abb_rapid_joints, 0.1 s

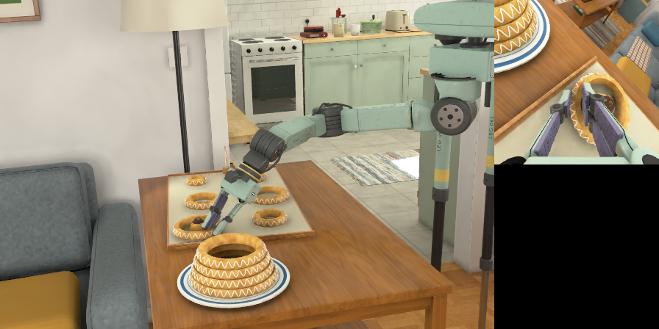R joints 59 83 -87 92 -122 60 10, 925 -135 38, 66 -3 -75, 35 -87 34, 18. Torso joints 618. Base. Camera 1523 1100 614, -47 -83 -29, -86 51 -5
MoveAbsJ [59.1,83.5,-87.0,91.5,-122.0,60.1,9.5], vmax, fine, tool0;
g_MoveTo 18.2;
Set_torso [618.0];
Set_base [0.0,0.0,0.0];

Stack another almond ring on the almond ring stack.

MoveAbsJ [58.1,86.1,-84.7,91.8,-119.2,62.5,9.2], vmax, fine, tool0;
g_MoveTo 12.8;
Set_base [-0.1,0.0,0.0];
